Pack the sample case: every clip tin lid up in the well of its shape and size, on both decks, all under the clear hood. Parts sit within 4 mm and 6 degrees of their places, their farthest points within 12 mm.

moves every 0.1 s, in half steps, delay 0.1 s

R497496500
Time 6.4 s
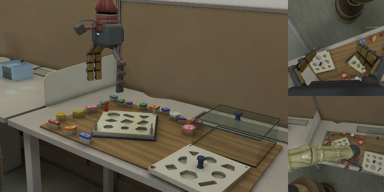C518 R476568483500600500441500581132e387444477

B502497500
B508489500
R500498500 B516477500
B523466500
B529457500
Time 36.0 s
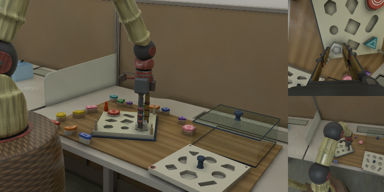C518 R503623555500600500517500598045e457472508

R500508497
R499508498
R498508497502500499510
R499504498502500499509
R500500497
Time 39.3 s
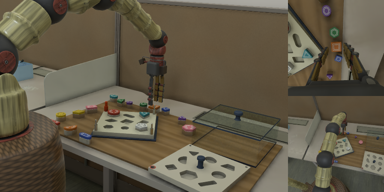C518 R517621618500600500555500583054e463505539

hold
hold
hold
hold
R498504497
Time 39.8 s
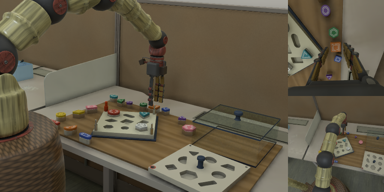C518 R517622618500600500555500583054e463506539

R498514497
R498522497
R500520497
R500514497
R499508496500500500482
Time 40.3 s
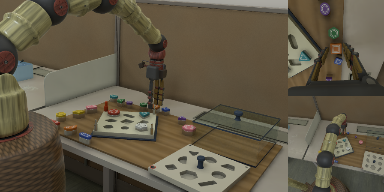C518 R517626618500600500555500583054e464508540

R498504497
hold
R499498498
hold
hold
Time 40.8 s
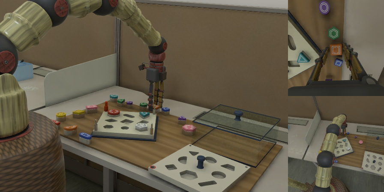C518 R517628618500600500555500583046e464510541

hold
hold
R499496496500500500494
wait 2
R499496498
R499494498
R498486497
R497476492
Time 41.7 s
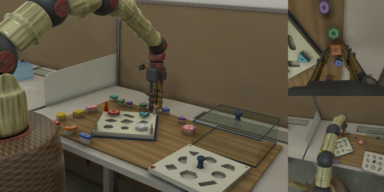C518 R517628618500600500555500583041e464510541

R488458479
R477446465
R463444445
R454454428
R448470417
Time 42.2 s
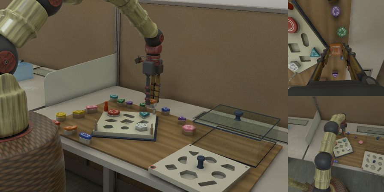C518 R511618610501600501555499583041e460497535

R448484417
R447494418
R447498418498502501500
R447500418
R448504417
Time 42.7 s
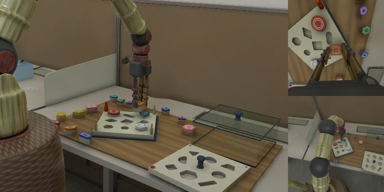C518 R498616589501600501556499583041e453479524

R452512426
R459520436
R473520458
R487514478
R496504491
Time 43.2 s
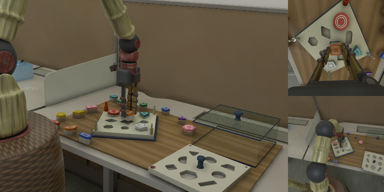C518 R488620574500600500556500583041e448473516

hold
hold
hold
hold
R499502498
R499506498
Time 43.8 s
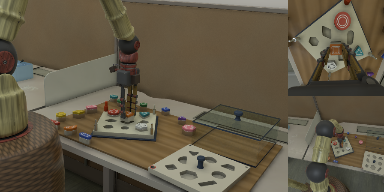C518 R488621573500600500556500583041e448473516

R499508498
R500506497
R500508497
R500508497
R499508498
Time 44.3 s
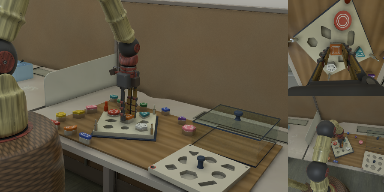C518 R488624573500600500556500583041e449474517

R498506497500500500510
R498504497500500500509
R500502497
R500498497
hold
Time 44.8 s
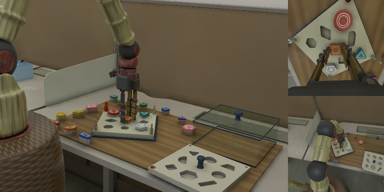C518 R488626573500600500556500583044e450476518

hold
hold
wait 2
R499490498
R499480498
R499470498
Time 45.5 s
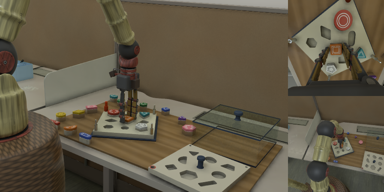C518 R488625573500600500556500583050e450476518

R500466500500500500493
R499472513500498500500
R500484532
R500494559500494500500
R500496583500492500500
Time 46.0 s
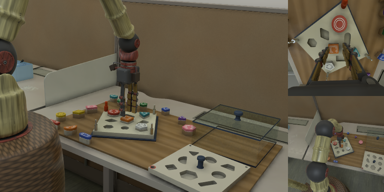C518 R488620578500600499555500584047e448473518

R499496596501492502500
R500496600503492500500
R501496602502490499500
R500496603502490499500
R500498603503490500500
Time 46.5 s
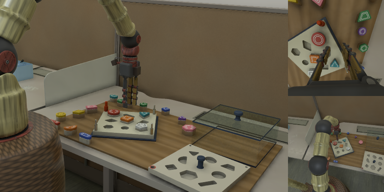C518 R488620604500600499548501588043e448483531

R500498600503490500500
R500500590503492500500
R499504574502494499500
R499506547502496499500
R500504524
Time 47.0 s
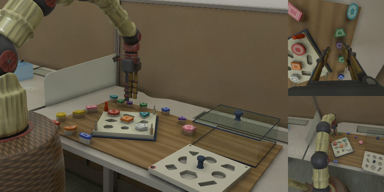C518 R488621628500600499541501591043e448499544

R500498507
hold
hold
hold
R498506497
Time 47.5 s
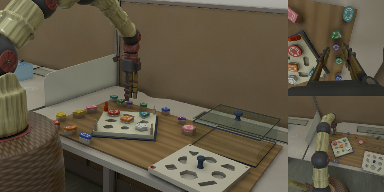C518 R488621630500600500541500591043e448502546

R498516497
R499522496
R500520497
R500514497
R499508498503498500481
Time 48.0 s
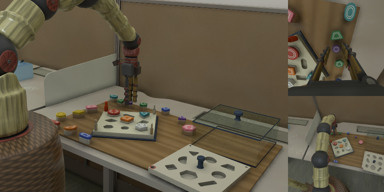C518 R488627630500600500541500591043e449504546

R499504498
R499502496500500500500
hold
hold
hold
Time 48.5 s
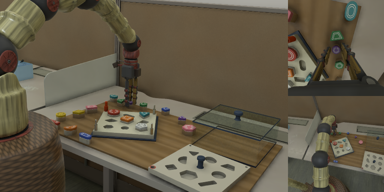C518 R488628630500600500541500591035e449506547

hold
hold
hold
R499486496500500500494
R499474491
R499458474
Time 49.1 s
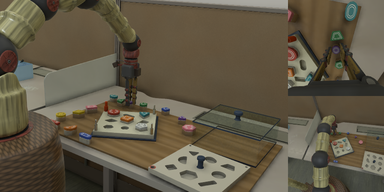C518 R488626629500600500541500591028e449504546

R498448452500498500500
R498446425
R499454405500496500500
R498472394
R497486392498496501500
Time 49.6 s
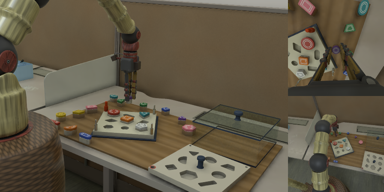C518 R488616613500600501539499592028e447489537

R499494391498496501500
R499496391498496501500
R497496389
R497496389497496500500
R497496389
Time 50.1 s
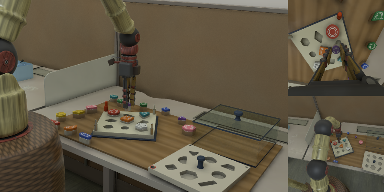C518 R487616585500600501536499593028e447475522

R497496392498496501500
R497500399498496501500
R498504411
R498514435
R498520460500498500500
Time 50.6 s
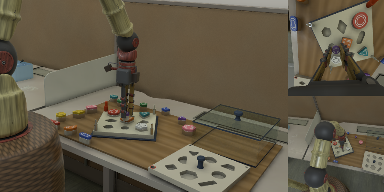C518 R487617560500600501533499594028e446467508

R499520481
R500514493
hold
hold
R500496497
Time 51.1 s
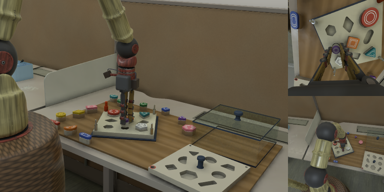C518 R487621557500600501532500595028e448468507

hold
hold
hold
R499498498
R499504498
R499508498
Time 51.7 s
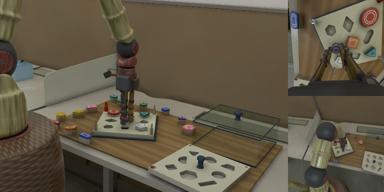C518 R487621557500600501532500595028e448468508

R500508497
R500508497
R500508497
R499508498
R499508498
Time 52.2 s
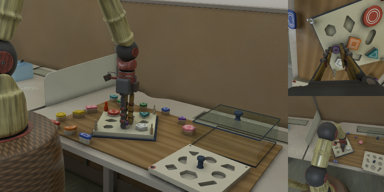C518 R487625557500600501532500595028e449470509

R498506497500500500510
R500502497
R500498497
hold
hold
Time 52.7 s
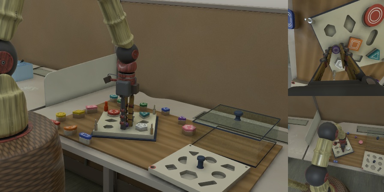C518 R487626557499600500532500595029e450471510

hold
hold
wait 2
R499488498
R499476498
R499458498
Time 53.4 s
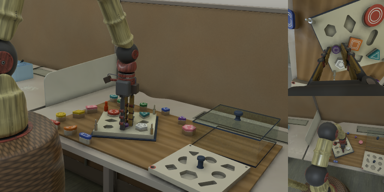C518 R487626557499600500532500595038e449471510

R497448500500498500506
R491446511500494500500
R479454525500488500500
R461468549500480500500
R445482568500472500500
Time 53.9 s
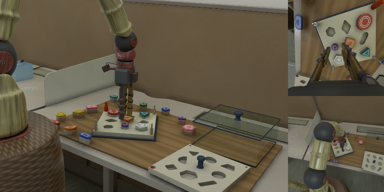C518 R484614561500600501527499596044e443464507

R435494581500468500500
R431496586500464500500
R431496586500464500500
R432496585501464502500
R432498585501464502500
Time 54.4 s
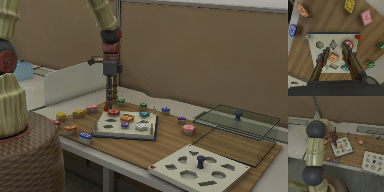C518 R469613580501600500500500600044e436467516

R432500585501464502500
R432508585503464500500
R435520578503466500500
R447528564503472500500
R462532547501480502500
